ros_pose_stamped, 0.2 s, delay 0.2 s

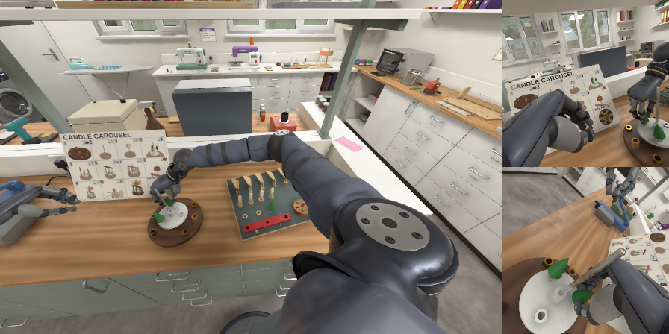R 616 -71 94, 4 3 -100, 56 83 5, 16, tips 14 29 125, 24 59 126, 7 61 125, -10 43 56, -22 41 51. L 685 152 212, -9 -62 -78, -69 60 -40, 5, tips 15 -37 125, 21 -57 126, 4 -57 126, -12 -57 122, -28 -60 109. Base. Head -41 43. Camera 112 -55 639, 55 -48 -68, -66 -75 0
right_pose: {position: {x: 0.6158, y: -0.0711, z: 0.0943}, orientation: {x: 0.293, y: 0.956, z: 0.020, w: 0.014}}
right_gripper: {position: 0.0159}
right_thumb: {thumb_x: 0.0144, thumb_y: 0.0287, thumb_z: 0.1247}
right_index: {index_x: 0.0238, index_y: 0.0587, index_z: 0.1255}
right_middle: {middle_x: 0.0067, middle_y: 0.0605, middle_z: 0.1253}
right_ring: {ring_x: -0.0102, ring_y: 0.0432, ring_z: 0.0561}
right_little: {little_x: -0.0220, little_y: 0.0415, little_z: 0.0512}
left_pose: {position: {x: 0.6848, y: 0.1524, z: 0.2117}, orientation: {x: 0.336, y: -0.880, z: 0.292, w: 0.164}}
left_gripper: {position: 0.0047}
left_thumb: {thumb_x: 0.0150, thumb_y: -0.0371, thumb_z: 0.1245}
left_index: {index_x: 0.0210, index_y: -0.0566, index_z: 0.1255}
left_middle: {middle_x: 0.0041, middle_y: -0.0570, middle_z: 0.1256}
left_ring: {ring_x: -0.0125, ring_y: -0.0575, ring_z: 0.1219}
left_little: {little_x: -0.0278, little_y: -0.0598, little_z: 0.1093}
base: {forward: 0.0000, left: 0.0000, turn_left: 0.000}
head: {pan: -0.723, tilt: 0.750}

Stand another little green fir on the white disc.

right_pose: {position: {x: 0.6147, y: -0.0726, z: 0.0940}, orientation: {x: 0.294, y: 0.955, z: 0.018, w: 0.014}}
right_gripper: {position: 0.0010}
right_thumb: {thumb_x: 0.0145, thumb_y: 0.0369, thumb_z: 0.1228}
right_index: {index_x: 0.0234, index_y: 0.0557, index_z: 0.1242}
right_middle: {middle_x: 0.0066, middle_y: 0.0553, middle_z: 0.1231}
right_ring: {ring_x: -0.0103, ring_y: 0.0430, ring_z: 0.0561}
right_little: {little_x: -0.0215, little_y: 0.0415, little_z: 0.0517}
left_pose: {position: {x: 0.6848, y: 0.1525, z: 0.2116}, orientation: {x: 0.336, y: -0.880, z: 0.291, w: 0.164}}
left_gripper: {position: 0.0052}
left_thumb: {thumb_x: 0.0147, thumb_y: -0.0363, thumb_z: 0.1251}
left_index: {index_x: 0.0210, index_y: -0.0568, index_z: 0.1256}
left_middle: {middle_x: 0.0041, middle_y: -0.0571, middle_z: 0.1256}
left_ring: {ring_x: -0.0125, ring_y: -0.0574, ring_z: 0.1219}
left_little: {little_x: -0.0278, little_y: -0.0590, little_z: 0.1093}
head: {pan: -0.721, tilt: 0.751}
